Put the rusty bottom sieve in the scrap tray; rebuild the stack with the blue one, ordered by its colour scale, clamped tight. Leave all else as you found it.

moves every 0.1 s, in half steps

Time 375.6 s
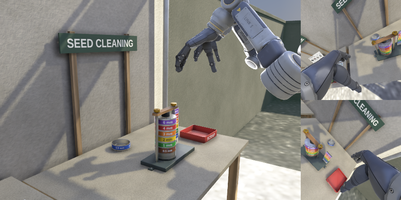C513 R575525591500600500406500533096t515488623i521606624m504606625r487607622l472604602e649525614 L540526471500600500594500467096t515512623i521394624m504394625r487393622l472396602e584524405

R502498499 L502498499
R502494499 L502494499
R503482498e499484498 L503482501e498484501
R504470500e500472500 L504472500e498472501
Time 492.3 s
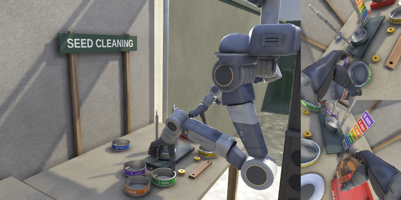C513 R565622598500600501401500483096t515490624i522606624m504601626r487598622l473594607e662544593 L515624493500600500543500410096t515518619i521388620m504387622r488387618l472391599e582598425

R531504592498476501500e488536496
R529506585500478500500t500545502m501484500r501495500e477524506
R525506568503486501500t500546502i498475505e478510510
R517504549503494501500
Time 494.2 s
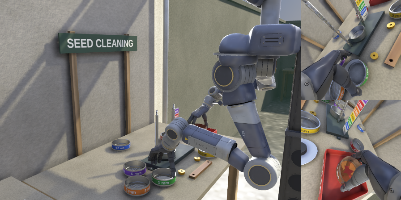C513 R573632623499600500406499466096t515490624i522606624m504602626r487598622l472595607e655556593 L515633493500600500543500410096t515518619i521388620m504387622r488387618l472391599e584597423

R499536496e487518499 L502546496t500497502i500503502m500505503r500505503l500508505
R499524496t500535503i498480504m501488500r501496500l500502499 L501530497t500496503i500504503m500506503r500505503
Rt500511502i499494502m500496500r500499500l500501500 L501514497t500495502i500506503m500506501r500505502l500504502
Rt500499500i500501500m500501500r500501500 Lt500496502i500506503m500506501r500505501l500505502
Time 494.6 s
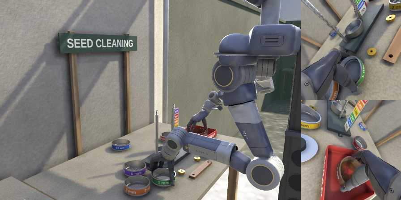C513 R573638623499600499406499466096t515489623i521607624m504601626r487597622l473595607e653558592 L515640493500600500543500410096t515515622i521390623m504393625r488393621l473401605e585596421

R502498499t500499499i500502499m500503500r500503500l500502499 Lt500499500i500502500r500505500l500505502
Rt500498499i500503498m500504500r500504500l500503499 Lm500505500r500505500l500505502
R502494499t500499498i500504497m500505499r500505500l500504498 Lm500505500r500505500l499506501
R501486497t500496497i500505496m500508496r500513496l499509495 Lm500505500r500505500l499505501
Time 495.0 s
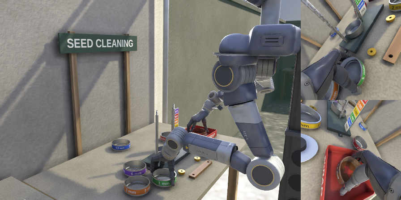C513 R573638623499600499406499466096t515483621i522609623m504605626r487601622l472598606e654558592 L515640493500600500543500410096t514516621i521393624m504399625r488398621l473410609e585596421

R501466497t500496496i500506495m500507496l500509494 Lm500505500r500505500l499499500
R499448498t500496498i500503497 Lt500491503i500505502m500502500r500502500l500488496
R500434500t500500501i500501500e514460510 Lt499473505i499514504m500506500
R501428497l499504497 Lt500456504i499522505m500511500l500492497
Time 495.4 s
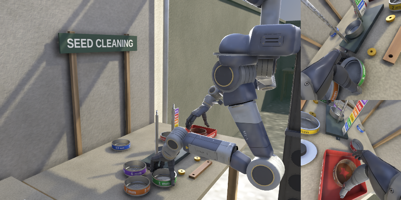C513 R573630623499600500406499466096t515479618i522614619m504612622r487613618l473604602e656553593 L515640493500600500543500410096t515515622i521395624m504401625r488403621l472407608e585596421

R501438497 Lt501452502i499523504m500513500
R501454497t500501499i500499500l499504497 Lt501455502i499524504m501514500
R499476498l499504497 L499498498m501515500r500508501l500501500
R499490498 L498494501t500459501m501517500l500502501
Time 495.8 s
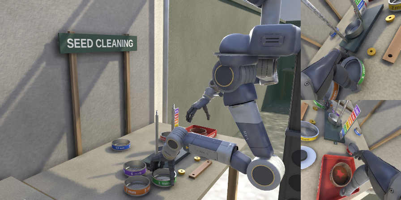C513 R573618623499600500406499466096t515482619i521612620m504612622r487613618l473605602e659548594 L515639492500600500543500410096t515509623i522397625m504399625r488402621l472403606e585596421

Rl499504497 L498486501l500501500
Rl499504497 L502478499l500499499
L502466496
Rl499504497 L501456497
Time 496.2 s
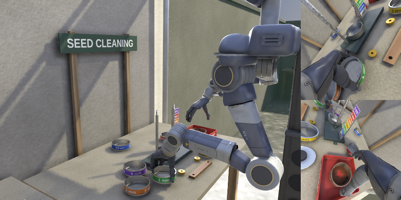C513 R573618623499600499406499466096t515482619i521613620m504612622r487613618l473606601e659548594 L515635493500600500543500410096t515509623i522397625m504399625r487403622l473406607e584597422

L499446498
R501500497l499504497 L499442498
Rl499504497 L499450498
L501464497
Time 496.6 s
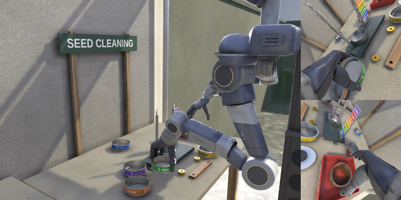C513 R573618623499600499406499466096t515482619i521613620m504612622r487613618l472607601e659548594 L515624493500600500543500410096t515509623i522397625m504399625r487403622l473406607e582598425

Rl499504497 L501480497t499460501r501508501
hold
Rl499504497
hold
B501500500
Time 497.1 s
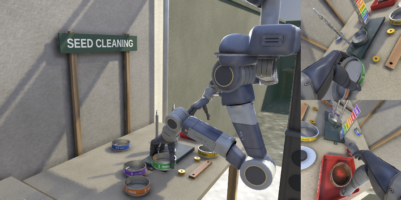C513 R573618623499600499406499466096t515482619i521613620m504612622r487613618l472609599e659548594 L515621493500600500543500410096t515509623i522397625m504399625r487403622l473406607e581599426

B509500500
Lt498460501m501518500 B523500500
B535500500
B539499501
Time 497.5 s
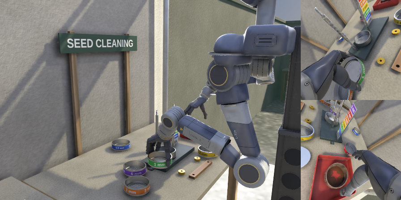C513 R567617627498600500406498466096t515482619i521613620m504612622r487613618l472609599e652548599 L509621497500600500543500410096t515509623i522397625m504399625r487403622l473406607e574599431

B535499501
B522500500
hold
hold
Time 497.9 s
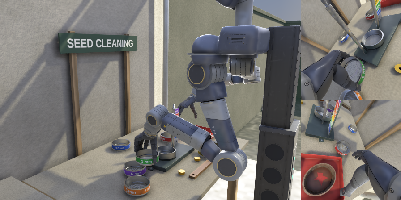C513 R556619635500600499406499465096t515482619i521613620m504612622r487613618l472609599e643548604 L498622505501600499543499410096t515509623i522397625m504399625r487402622l473406607e566598436

hold
hold
hold
hold
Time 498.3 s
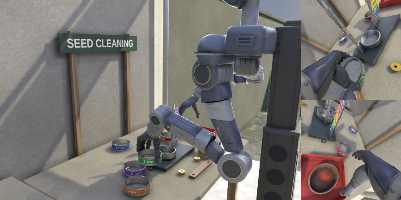C513 R559618633499600499406499466096t515482619i521613620m504612622r487613618l472609599e644548604 L500621503500600500543500410096t515509623i522397625m504399625r487402622l473406607e566599436

hold
Lt498461501i498522504r502508501
hold
hold
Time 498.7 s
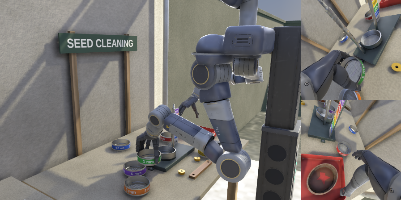C513 R558618633499600499406499466096t515482619i521613620m504612622r487613618l472609599e644548604 L500621503500600500543500410096t514509623i521396625m504399625r488402622l473405607e566599436

R475500485
R448502470
R426504456500502500500e460500520
R415504449500504500500e451496524
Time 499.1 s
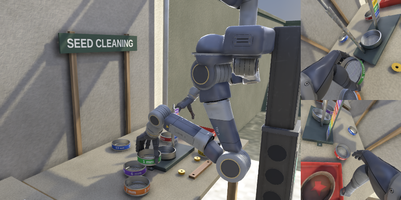C513 R549619628499600499406499466096t515482619i521613620m504612622r487613618l472610599e639548607 L500621503500600500543500410096t514509623i521396625m504399625r488402622l473405607e566599436

R410504445500506500500e446492524
R409504444500508500500l500501499
R407504445503508501500
R407504445503508501500e424490520
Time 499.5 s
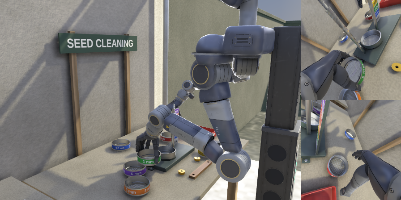C513 R528620617500600499404499471096t515482619i521613620m504612622r487613618l472609599e625547612 L500621503500600500543500410096t514509623i521396625m504399625r488402622l473405607e566599436

R409504444500508500500e417486517
R407504445500508500500l499503498e411486512
R407504445501508502500e410488506
R409504444501508502500e405488499
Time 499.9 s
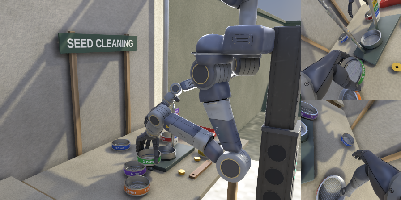C513 R508621605500600500403500477096t515482619i521613620m504612622r487613618l472610598e606544615 L500622503500600500543500410096t514509623i521396625m504399625r488402622l473405607e566598436

R410504445500508500500e402490491
R408504446500508500500e401494483
R408504446501508502500e400496474
R409504444501510502500
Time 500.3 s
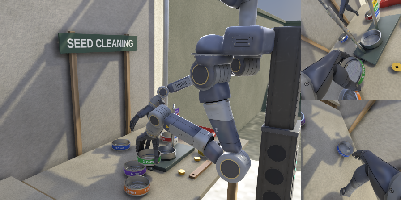C513 R487623594500600500402500483096t515482619i521613620m504612622r487613618l471611598e584542611 L500621503500600500543500410096t514509623i521396625m504399625r488402622l473405607e566599436

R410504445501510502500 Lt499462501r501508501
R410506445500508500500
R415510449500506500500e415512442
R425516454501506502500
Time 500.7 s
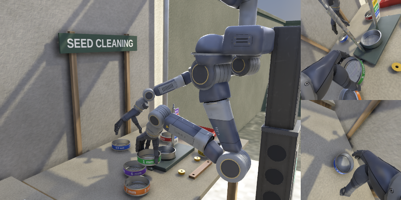C513 R470624583500600499401500488096t515482619i521613620m504612622r487613618l471611598e564544600 L500622503500600500543500410096t514509623i521396625m504399625r488402622l473404607e567598436

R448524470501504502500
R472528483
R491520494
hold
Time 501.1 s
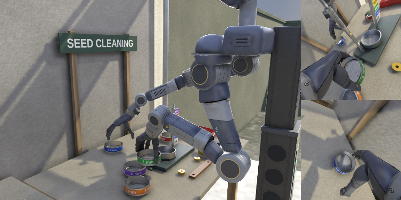C513 R459630577500600500400500490096t515482619i521613620m504612622r487613618l471611598e556548592 L500622503500600500543500410096t514509623i521396625m504399625r488402622l473404607e566599436

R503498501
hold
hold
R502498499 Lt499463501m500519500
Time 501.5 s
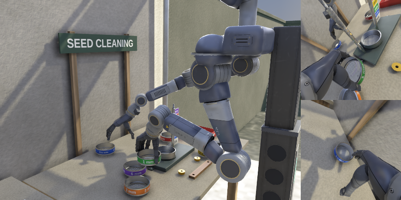C513 R459630578500600500400500490096t515482619i521613620m504612622r487613618l471611598e557549592 L500622503500600500543500410096t514509623i521396625m504399625r488402622l473404607e567599436

hold
B499504500
B497514500
B493529500
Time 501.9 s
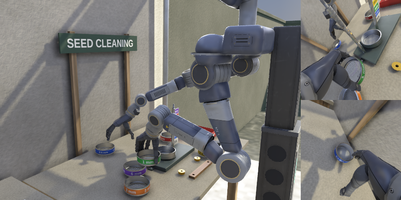C513 R459630576500600499400500490096t515482619i521613620m504612622r487613618l471611598e556549590 L499621502500600499543499410096t514509623i521396625m503399625r488402622l473404607e566599434

B490542501
B487552501
B487555501
B487554500
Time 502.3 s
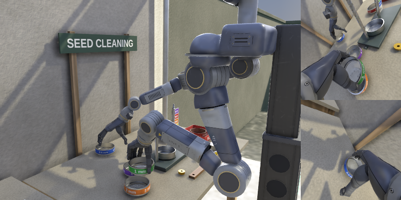C513 R451630554500600500401500490096t515482619i521613620m504612622r487613618l471611598e548548570 L491622480500600500543500410096t514509623i521396625m503399625r488402622l473404607e558598414

B489547500
B491536500
B495521500
Lt499464502
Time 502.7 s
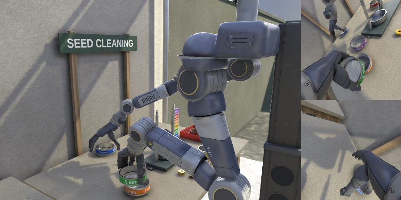C513 R445630539500600500400500490096t515482619i521613620m504612622r487613618l471611598e542549554 L485622464501600500543500410096t514509623i521396625m503399625r488402622l473404607e552599398

hold
hold
hold
hold
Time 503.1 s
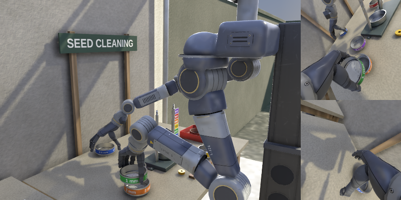C513 R445630540500600499400500490096t515482619i521613620m504612622r487613618l471611598e542549555 L486621466500600500543500410096t514510623i521396625m503399626r488402622l473404607e552599399

hold
hold
hold
hold
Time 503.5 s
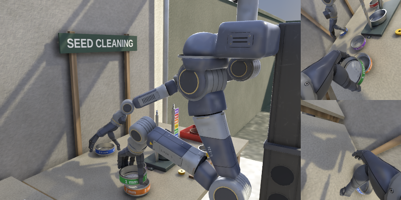C513 R445630539500600500400500490096t515482619i521613620m504612622r487613618l471611598e542549554 L486622465500600500543500410096t514510623i521396625m503400626r488403622l473404607e552599398

hold
R498494518500506500500
R495490539500514500500
R491486552500524500500
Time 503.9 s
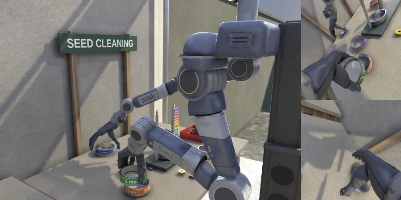C513 R444629544500600500400500495096t515482619i521613620m504612622r487613618l471611598e542548554 L486622465500600500543500410096t514510623i521396625m503400626r488403622l473404607e552599398

R491486552500532500500
R491488552501536502500
R491490552501536502500
R490492553500534500500
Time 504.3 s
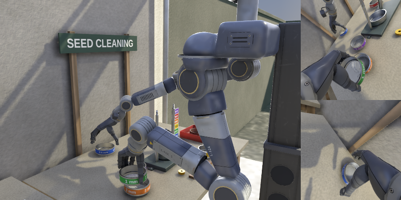C513 R442627554500600500401500517096t515482619i521613620m504612622r487613618l471611598e540545554 L486622465500600500543500410096t514510623i521396625m503400626r488403622l473404607e552599398

R492498549500534500500e478496479
R495512539500528500500
R496520527502520499500
R501518512502512499500
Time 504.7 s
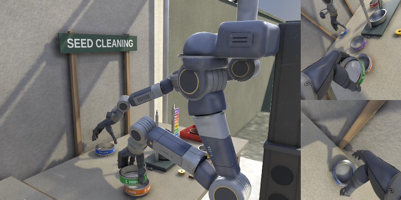C513 R440629564500600499408500540096t515482619i521613620m504612622r487613618l471611598e536547549 L486622465500600500543500410096t514510623i521396625m503400626r488403622l473404607e552599398

hold
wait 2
Lt499464502i499522504m501519500r501507501
hold
hold
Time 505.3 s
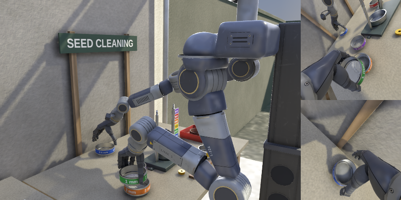C513 R440630565500600500409500542096t515482619i521613620m504612622r487613618l471611598e536547548 L486622465500600500543500410096t514510623i521396625m504400626r488403622l473404607e552599398

hold
R503524498 L504498499
R502548496t500502502i500497502m500497502r500496502l501491506
R502546496t500503503i500496503m500496503r500496503
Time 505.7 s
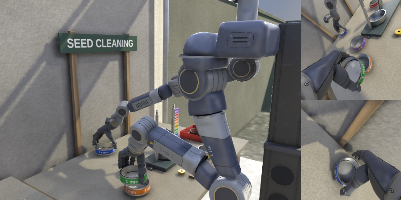C513 R440637564500600500409500542096t515482620i521611621m504611623r487611619l472607601e535552544 L486621465500600500543500410096t514510623i521397625m504400626r488403622l473404607e553598398

R502528499t500504503i500496503m500496503r500496503
R504512499t500506503i500494503m500495502r500496502l500497502
Rt500508503i500493503m500494501r500494501l500496502
R504498499t500503501i500497501m500495501r500494500
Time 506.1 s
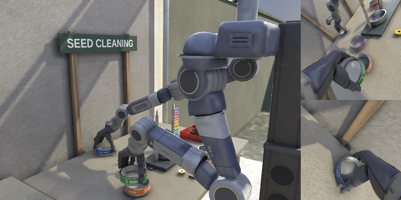C513 R440639564500600500409500542096t515486622i522608623m504605625r487605622l472600605e534555540 L486621465500600500543500410096t514510623i521397625m504400626r488403622l473404607e553598398

Rm500494500r500495500
Rm500495500r500495500l500503499
Rt500509502i499495501m500499500r500498500l500501500
Rt500526505i499487504m500495501
Rt501543504i499479505m500490501
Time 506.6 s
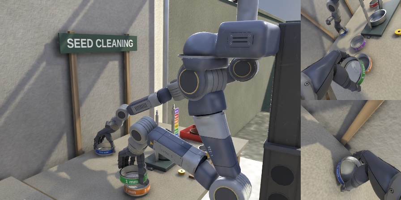C513 R440639564500600500409500542096t515490624i521606624m503603625r487600621l472600605e534555540 L486621465500600500543500410096t514510623i521397625m504400626r488403622l473404607e553598398

Rt501546502i499477505m501486501
Rt501546501i499471505m501482500r500492501l500499500
Rm501481500l500498501
hold
R503498501r501493501
R504494499
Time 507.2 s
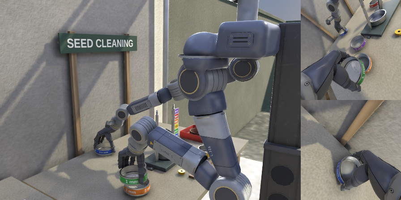C513 R440639564500600500409500542096t515492624i522605624m504603625r487599622l472598606e534555540 L486621465500600500543500410096t514510623i521397625m504400626r488403622l473404607e552598398

R502486499
R502472499
R508454497 L502498499
R518438498e521442556
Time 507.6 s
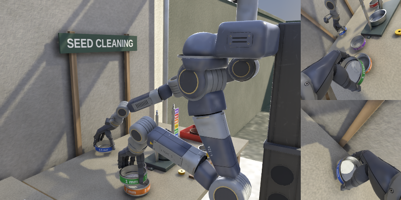C513 R440634564500600500409500542096t515492624i522605624m504603625r487599622l472597606e536551546 L486622465500600500543500410096t514510623i521397625m504400626r488403622l473404607e553598398

R537434494e533426567
R558438492500498500500e545422571
R578446491500496500500e560428571
R595454487t499545501i498474505e567432563
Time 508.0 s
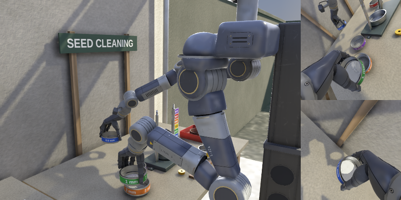C513 R451621563500600501409499541096t515492624i522605624m504603625r487599622l472597606e545534561 L486622465500600500543500410096t514510623i521397625m504400626r488403622l473404607e552599398

R604460485497496499500e574438556 Le498500501
R605462484497494499500e577442547
R605464484e576452538
R604462485499496498500e579458531
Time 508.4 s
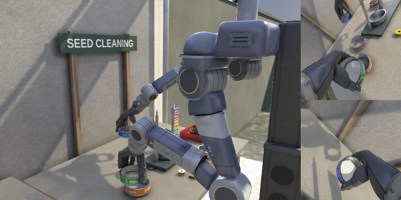C513 R471614561499600500408499538096t515491624i522606624m504603625r487599622l472597606e562521572 L486621465500600500543500410096t514510623i521397625m504400626r488403622l473404607e552598398

R602464479500494500500e583464526
R601468475e580466518
R599478464499496498500
R596488452499494498500
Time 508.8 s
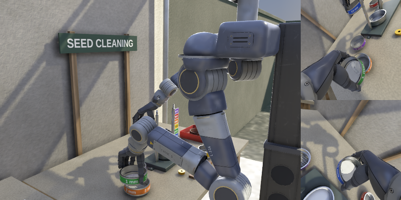C513 R496607556500600500407499536096t515491624i522606624m504603625r487599622l472597606e581514576 L486622465500600500543500410096t514510623i521397625m504400626r488403622l473404607e552599398

R593498444e567512510
R589508439e556524508 Lt500465502i498522504
R574530445
R552556460
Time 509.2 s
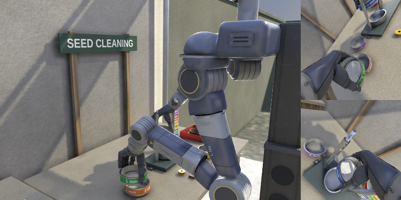C513 R514610544499600500406499534096t515491624i522606624m504603625r487599622l472597606e594521578 L486621465500600500543500410096t515510623i521397625m504400626r488403622l473404607e552598398

R530566477
R510558491e503554501
R502538496e494530499
hold
